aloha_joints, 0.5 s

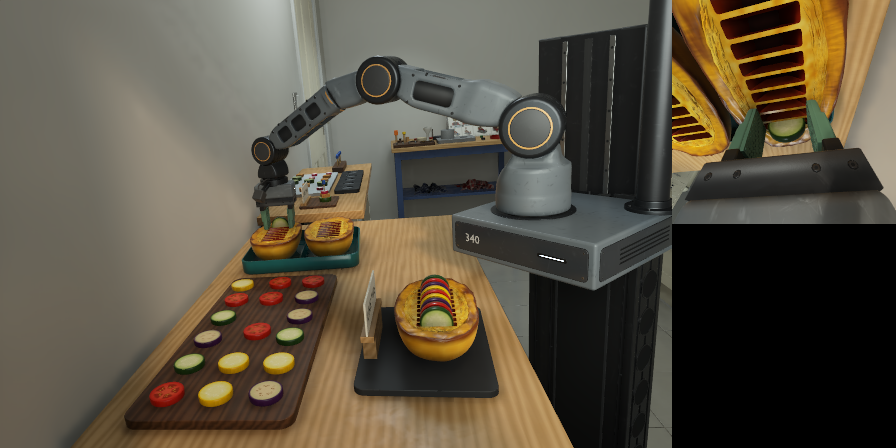R joints 61 63 57 0 59 67, 359 -527 928, 1 -1 -100, 79 -62 1, 52. Torso joints 578. Base. Camera 902 586 1253, -52 -81 -27, -82 56 -10
[1.057, 1.098, 0.996, 0.006, 1.038, 1.178, 0.56, 0.578, 0.000, 0.000, 0.000]

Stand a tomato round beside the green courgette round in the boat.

[1.024, 1.037, 1.017, 0.114, 1.126, 1.155, 0.62, 0.578, 0.000, 0.000, 0.000]
